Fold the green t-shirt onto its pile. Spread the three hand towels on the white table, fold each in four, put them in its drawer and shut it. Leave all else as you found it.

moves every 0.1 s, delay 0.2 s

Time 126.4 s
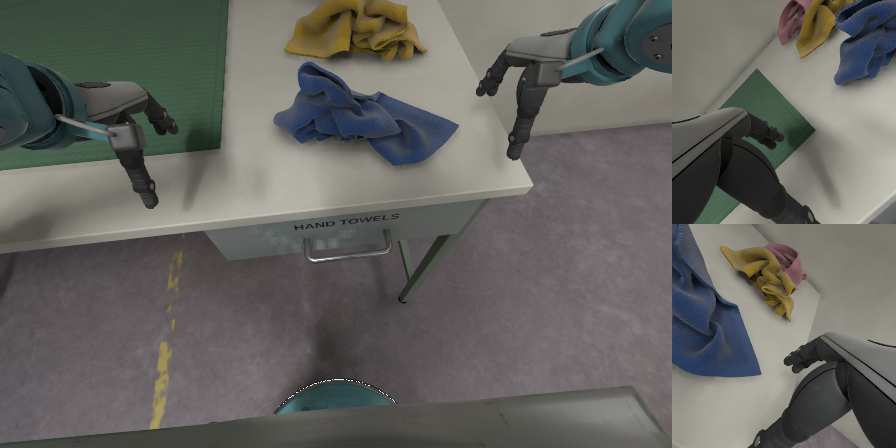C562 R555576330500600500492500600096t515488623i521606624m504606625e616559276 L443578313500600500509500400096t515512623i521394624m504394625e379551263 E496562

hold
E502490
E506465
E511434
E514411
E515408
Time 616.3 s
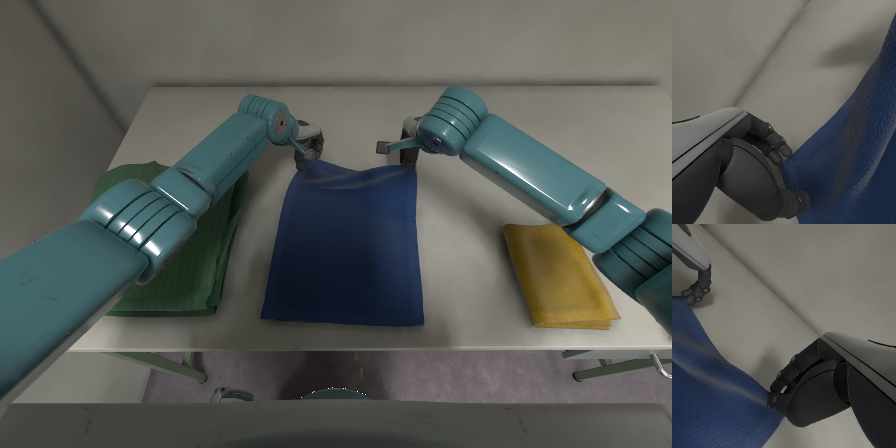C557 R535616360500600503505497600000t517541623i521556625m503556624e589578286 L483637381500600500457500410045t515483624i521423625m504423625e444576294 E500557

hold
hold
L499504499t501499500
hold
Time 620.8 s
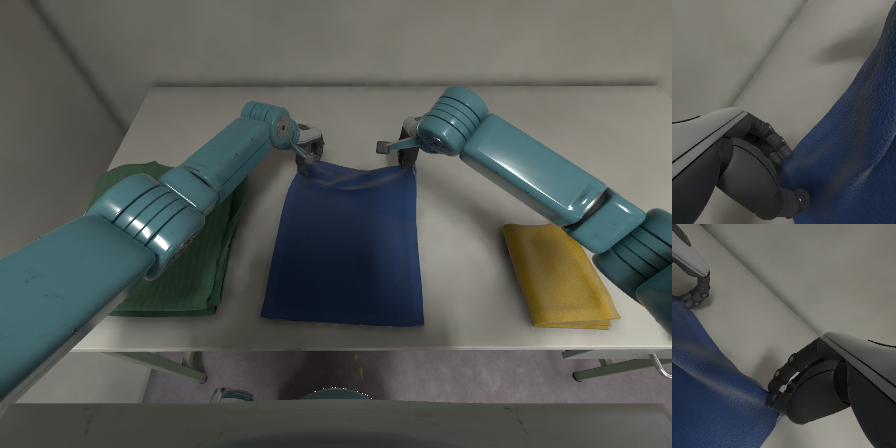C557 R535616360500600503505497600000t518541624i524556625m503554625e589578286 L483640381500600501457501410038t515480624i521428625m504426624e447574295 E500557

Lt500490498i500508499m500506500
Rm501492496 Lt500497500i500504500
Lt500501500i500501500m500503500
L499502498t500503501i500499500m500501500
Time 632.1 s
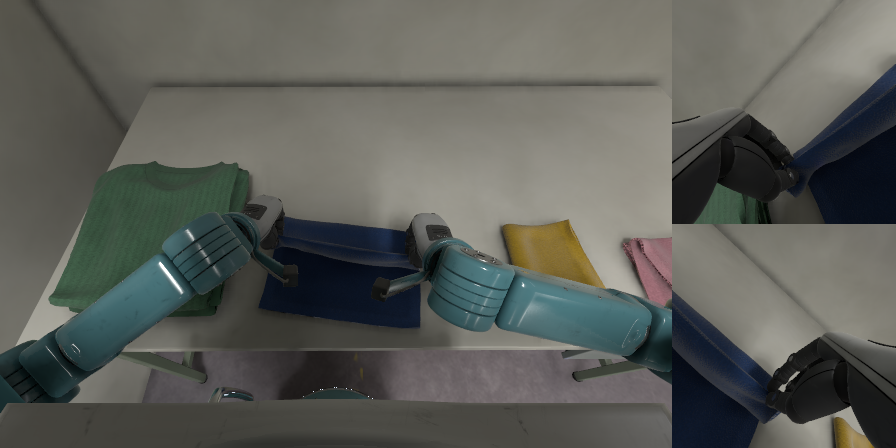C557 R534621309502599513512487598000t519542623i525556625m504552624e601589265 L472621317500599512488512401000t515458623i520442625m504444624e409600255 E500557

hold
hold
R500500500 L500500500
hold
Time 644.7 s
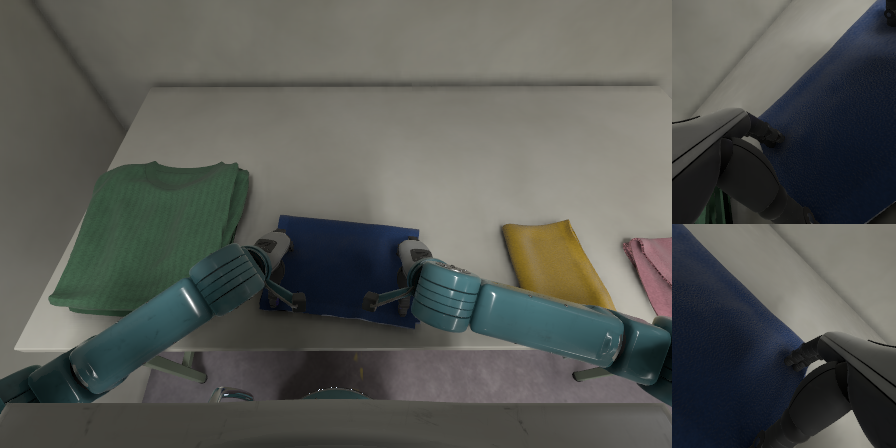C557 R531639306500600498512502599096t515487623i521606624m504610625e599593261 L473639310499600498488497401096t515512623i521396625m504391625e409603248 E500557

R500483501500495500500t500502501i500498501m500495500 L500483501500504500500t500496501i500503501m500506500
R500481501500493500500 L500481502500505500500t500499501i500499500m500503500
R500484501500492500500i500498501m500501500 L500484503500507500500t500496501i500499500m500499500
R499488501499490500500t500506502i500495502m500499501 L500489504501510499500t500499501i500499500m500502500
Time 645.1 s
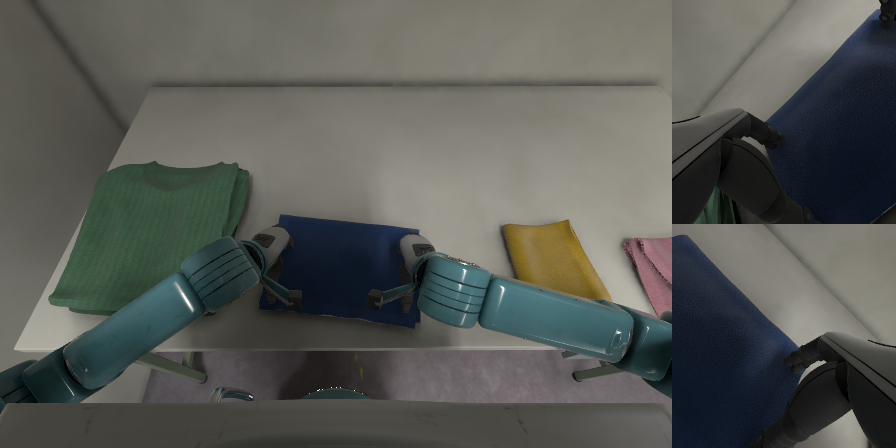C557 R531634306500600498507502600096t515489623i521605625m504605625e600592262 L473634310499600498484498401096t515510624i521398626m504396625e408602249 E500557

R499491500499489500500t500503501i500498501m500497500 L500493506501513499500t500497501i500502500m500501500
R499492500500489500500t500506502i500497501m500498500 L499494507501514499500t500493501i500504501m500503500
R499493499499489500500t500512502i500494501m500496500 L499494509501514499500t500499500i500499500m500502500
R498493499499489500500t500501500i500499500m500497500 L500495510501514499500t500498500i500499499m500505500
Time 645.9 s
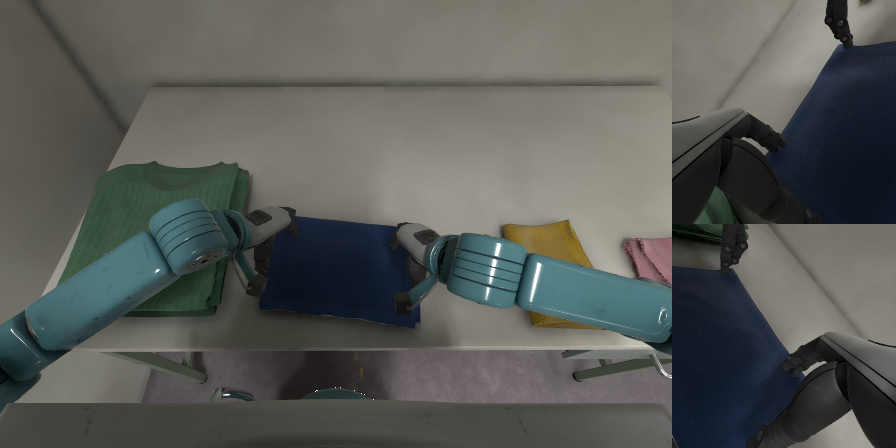C557 R530626306501600496475504597086t515497625i521597626m504599626e607584265 L473627316501600501450501414085t515503625i521405627m504402625e400594257 E500557

R496496499500489500500t500498499i500500499m500496500 L499497512501514499500t500484501i500505500m500506500
R496497499500489500500i500501499 L499498512501514499500t500498500i501498499m500503500
R497497499499489500500t500499500i500501500m500499500 L499499511501514499500t500500499i501504499m500504500
R497498499499488500500t500510501i500494501m500497500 L500499510501514499500t500501499i500497499
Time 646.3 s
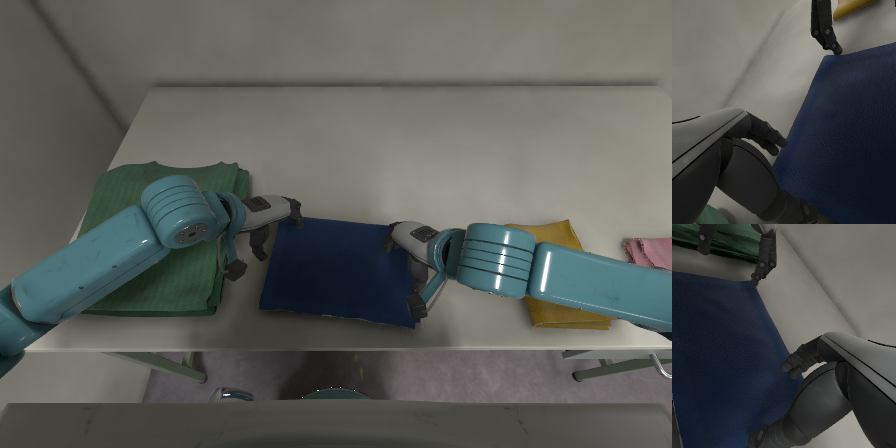C557 R529624305502600496460504592080t515501625i521595626m504595626e609581267 L473626321502600502433503426071t515492625i521406627m504408625e396589261 E500557

R497499499499489500500t500503500i500497500m500496500 L500500510501513499500t500489500i500504501m500505500
R497499499499490500500t500501499 L499501510501513499500t500499500i500503500m500502500
R496499499499491500500t500499499i500500499m500497500 L499502509501513499500t500501500i500507499m500503500
R496498499500491500500i500498499 L499502509500513499500t500499500i500497500
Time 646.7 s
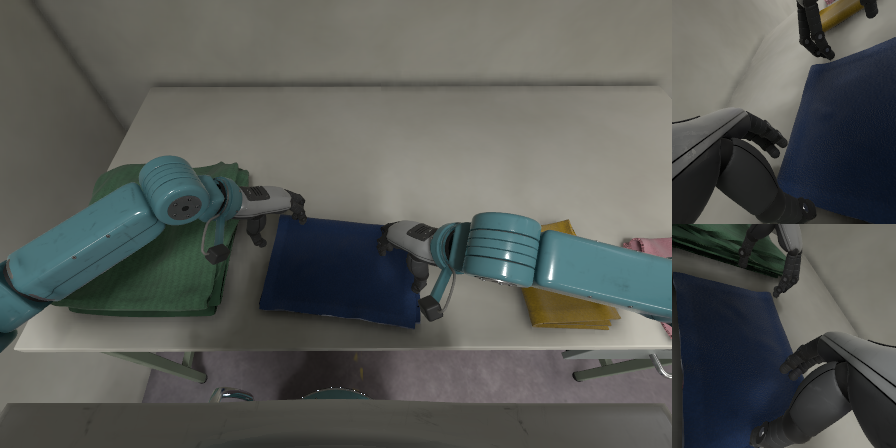C557 R527623305503600495446506584071t515505625i521591626m504592626e610578268 L473626326504600503419505441065t515489625i521407626m504412625e395586266 E500557

R496498499500490500500t500502500i500497500m500497500 L500503509500512499500t500488499i500501500m500504499
R496499499500490499500t500504500i500499500m500498500 L500504509500512498500t500499500i500503500m500502500
R495500499499491499500t500512500i500494501m500496500 L500505509500513499500t500502500i500508499m500503500
R495499499499491500500t500501500i500499500m500499500 L499505509501513499500t500501500i500498499
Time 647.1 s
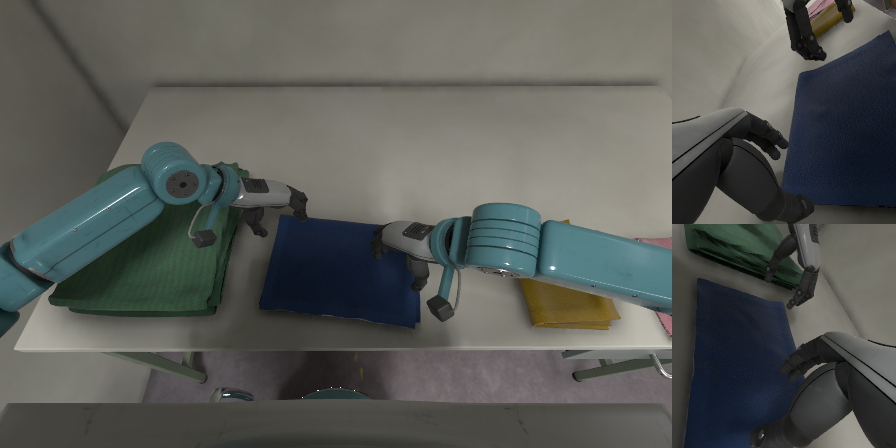C557 R526623304504600495434506575069t515505625i521589625m504589626e611576269 L472627330506600502410506457058t515485624i521410626m504415625e396583270 E500557

R495499499500491500500t500507500i500494500m500496500 L499506508500513499500t500490499i500499500m500503500
R496499499500491500500t500497500i500501500m500498500 L499506508500513499500t500499500i500504500
R496500499499491500500t500501500i500500499m500499500 L499506508500513499500t500501500i500505500m500503500
R496500500499490500500t500505500i500497500m500498500 L499506508501512499500i500505500
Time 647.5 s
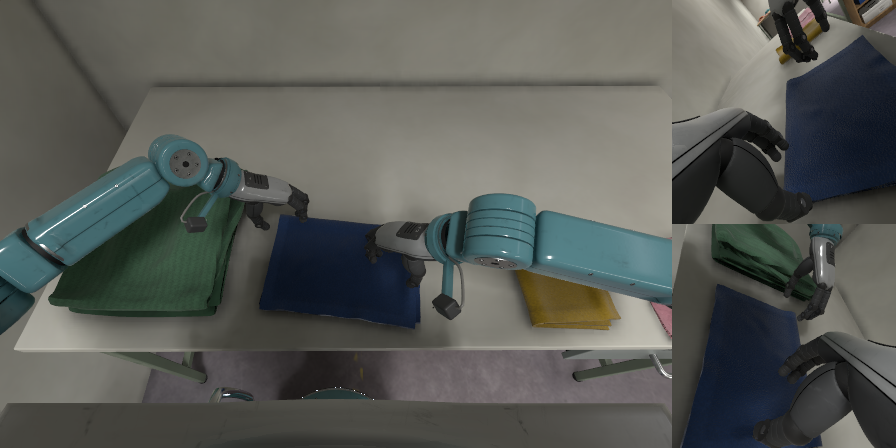C557 R524622304505600496425507566058t515512625i521585626m504585626e610575271 L472629333508600501403508475053t515483624i521412625m504418625e399582274 E500557

R496499499500490499500t500501500i500499500 L499505507501512499500t500499500i500505500m500503500
R496499499500491499500t500501500i500498500m500499500 L500504506500513499500t500499500i500505500
R497500499499491500500t500506499i500495499m500497499 L500504505500513499500t500497500i500505500m500503500
R498500500499491500500t500500499i500499500m500497500 L500504504500513499500t500496500m500501500
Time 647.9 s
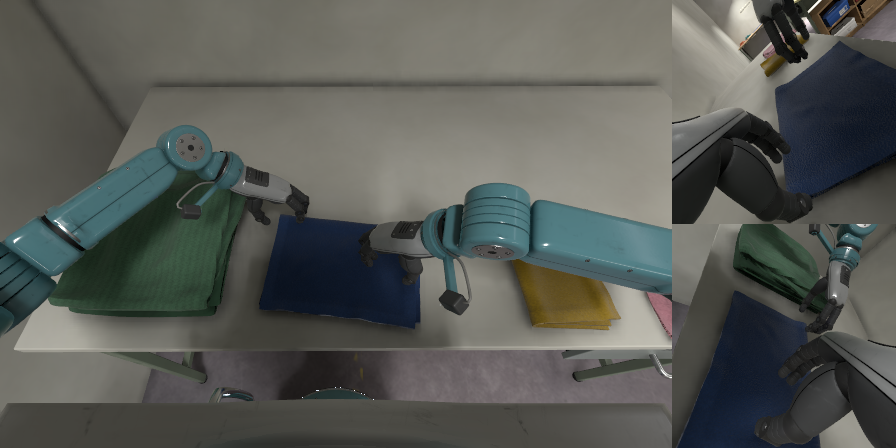C557 R522622304507600496416508554055t515514625i521584626m504583626e609574273 L472631336510599500401510493050t515485624i521419625m504421625e403582278 E500557

R499499500500493500500t500502500i500498500m500498500e500493505 L500502503501510500500t501488498i500507499m500504499
R499500500500496500500t500497500 Lt500499500i500502500m500501500
Lt500503500i500499500
Rt500498500
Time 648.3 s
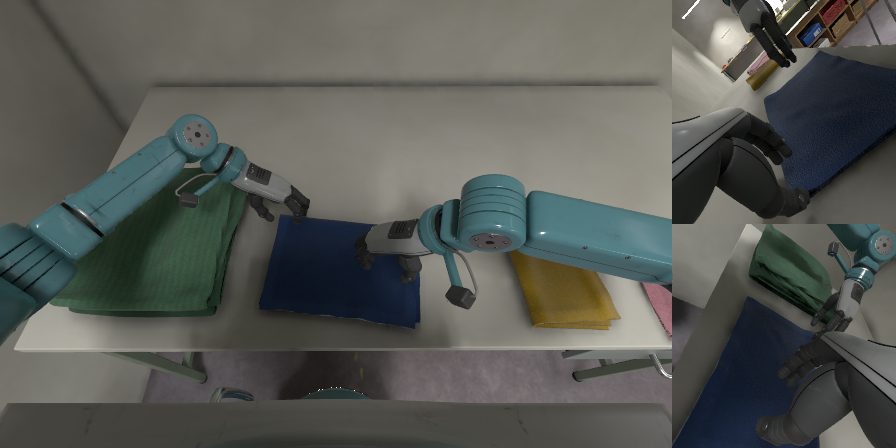C557 R521622304507600496411508544050t515516624i521581625m505581625e609572275 L472633338511599499401511510038t516478623i521426625m504424625e409581282 E500557

Li500499500
L499502500
L499505500499500499500
L500508500
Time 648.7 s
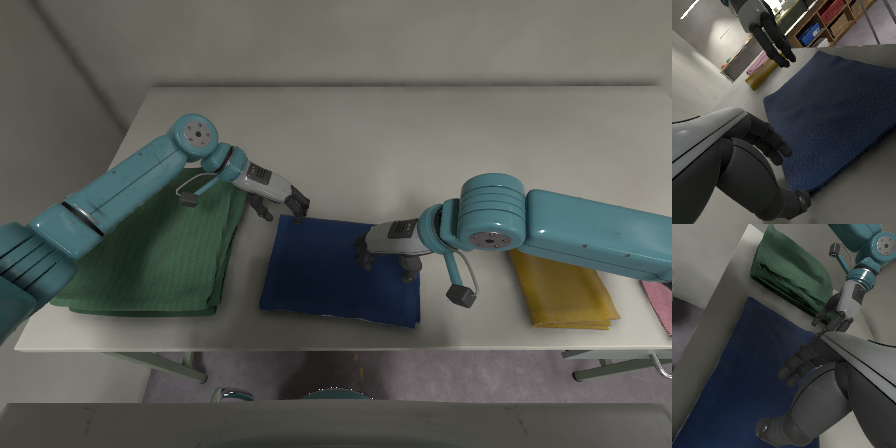C557 R521622304508600496411509544052t515514624i521580625m505581625e609572276 L472633338511599499401511510044t515483624i521424625m504424625e409581283 E500557

L500510500500500499500
L500511500500500499500
L499511500500500499500
L499510500500500499500
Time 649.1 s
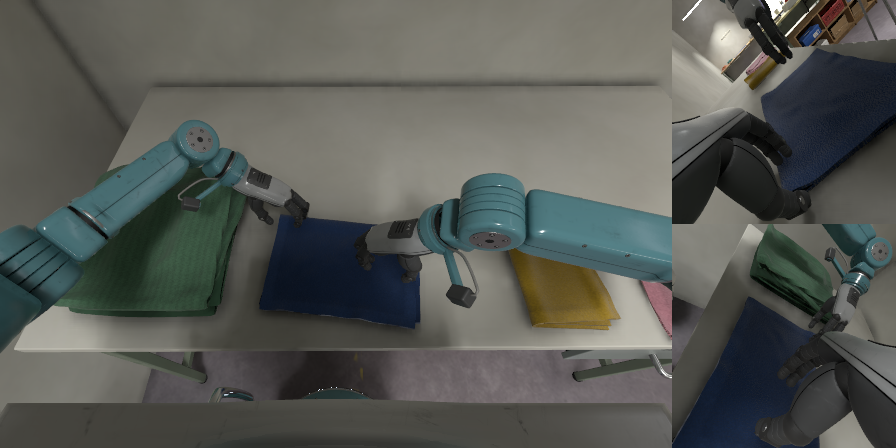C557 R521622304508600496411509544052t515514624i521580625m505581625e609572276 L472636338512599498401512510044t515483624i521424625m504424625e410582282 E500557

L499508500500500499500
L500505500500500499500
hold
Lt499500501
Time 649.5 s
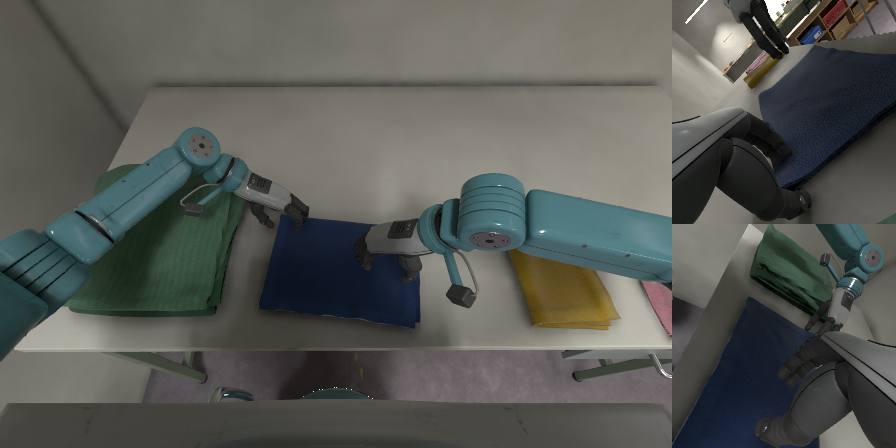C557 R521622304508600496411509544052t515514624i521580625m505581625e609572276 L472639338514599498401514510044t516483624i521424625m504424625e411583282 E500557

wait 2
L500505499500500499500t499498500i500501500
L501505499500500498500t500492499i500505500m500502500
Lt500482497i500511498m500506499
L502505499499500497500t501478495i500513497m500507498
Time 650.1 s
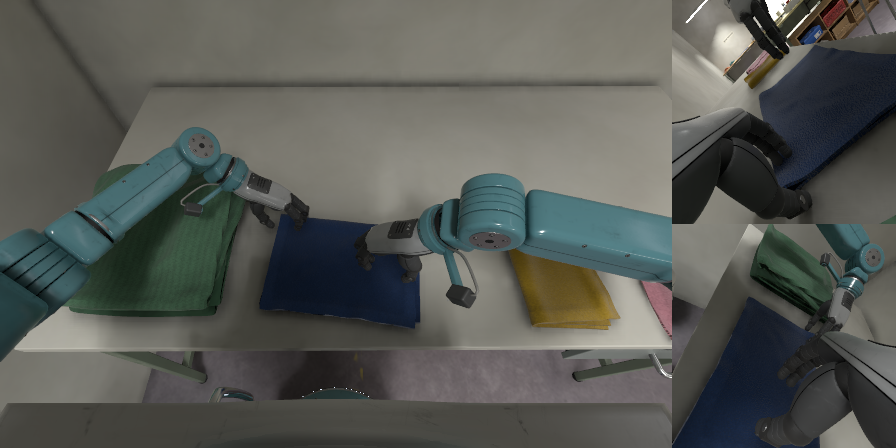C557 R521622304508600496411509544052t515514624i521580625m505581625e609572276 L472639338514599499401514510044t516483624i521424625m504424625e411583282 E500557

L503504499t502474493i499517496m500510498
L502501499500500498500t502480493i499515496m500510498
L501501500500500498500t501486495i499512497m500509499
L501501500500500498500t500491497i500510497m500506499
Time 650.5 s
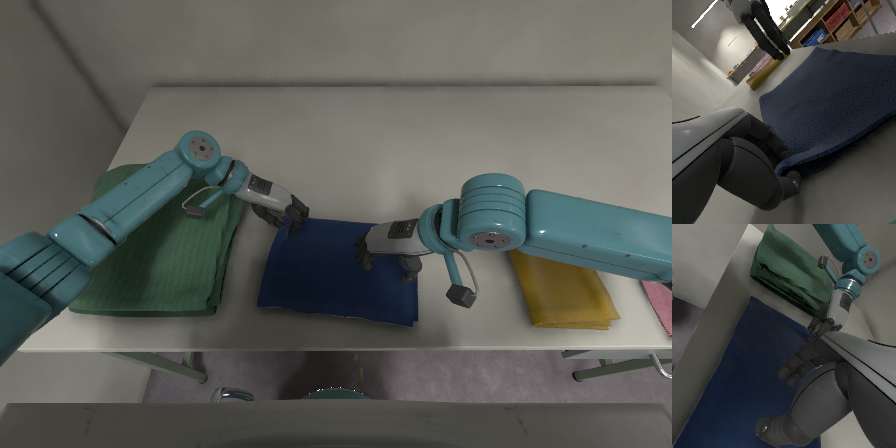C557 R521622304508600496411509544052t515514624i521580625m505581625e609572276 L473640338517599498402517509008t517459619i521439623m504433623e412584282 E500557

L502501500500500498500t500493498i500509498m500504500
Lt500494498i500508498
L502501499t500495499i500507498m500503500
L502501499t499495499i500507498m500503500
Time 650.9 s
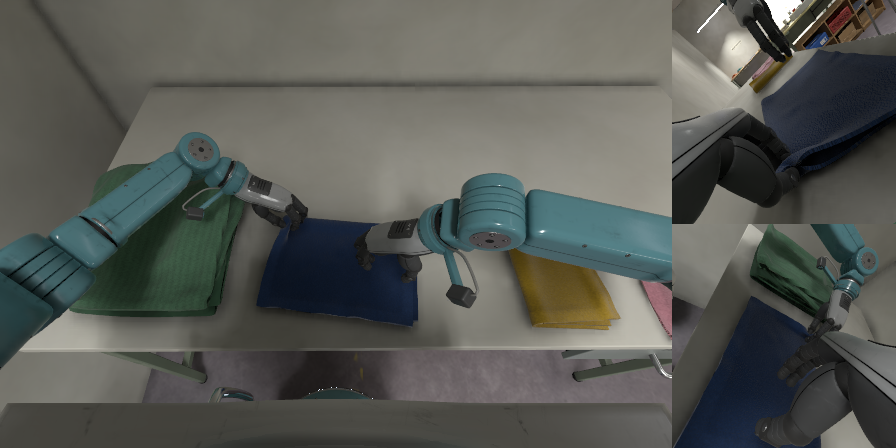C557 R521622304508600496411509544052t515514624i521580625m505581625e609572276 L473640338520598498403520509003t517458620i520441623m504439623e412584281 E500557

L502501499
L502501500t500492498i500509498m500504500
L502501500t500489496i500511497m500505499
L502501499t501485494i499514495m500506498
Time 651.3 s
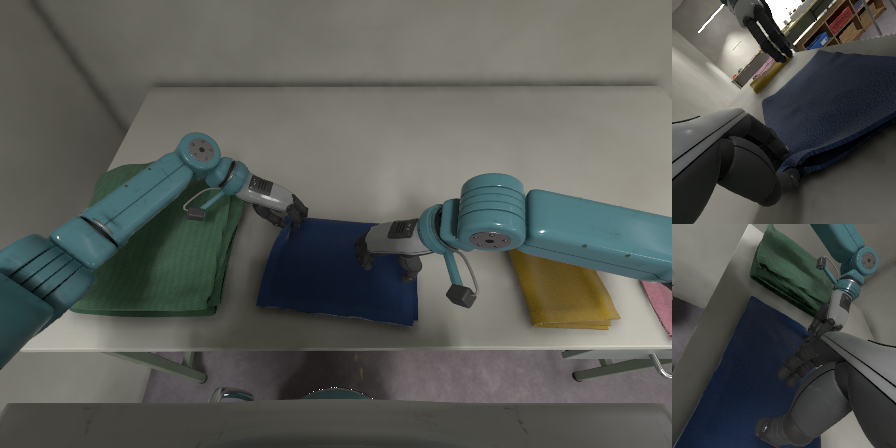C557 R521622304508600496411509544052t515514624i521580625m505581625e609572276 L474640338520598498403520509003t517458621i521441624m504440624e412585281 E500557

L502502499t501482492i499515494m500507497
L502502499t501480491i499517493m500507497
L503502500t502479490i499518492m500507497
Lt502478489i499519492
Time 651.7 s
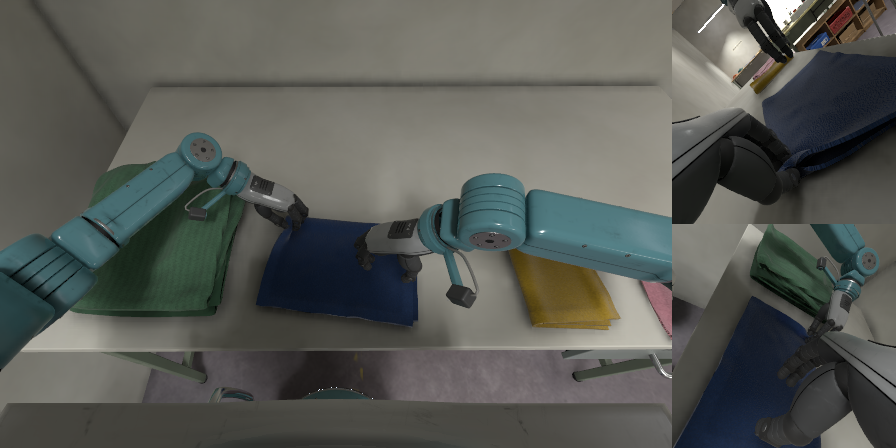C557 R521622304508600496411509544052t515514624i521580625m505581625e609572276 L475640338520598498403520509001t517458621i520442624m504443623e413585281 E500557

L502502500m501507497
hold
L501501499m501507497
Lt503478489i502520492
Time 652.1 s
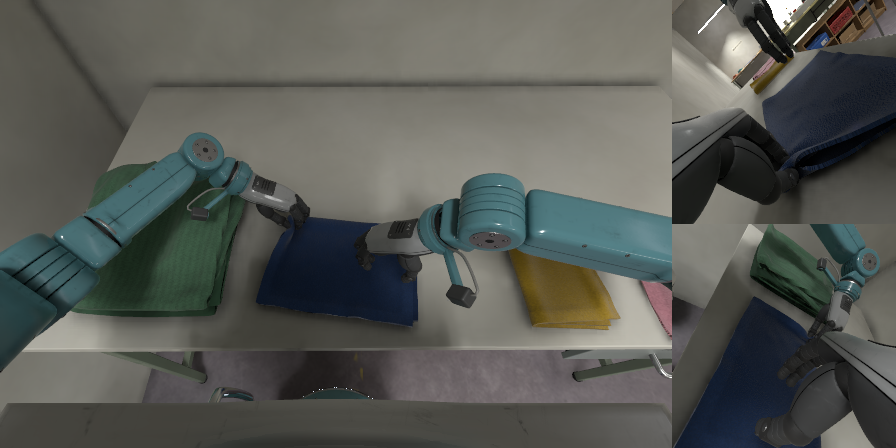C557 R521622304508600496411509544052t515514624i521580625m505581625e609572276 L475640338520598498403520509000t516458621i517442624m504444623e413585282 E500557

hold
L500502500m500507497
Lt503477489
Lm500508497
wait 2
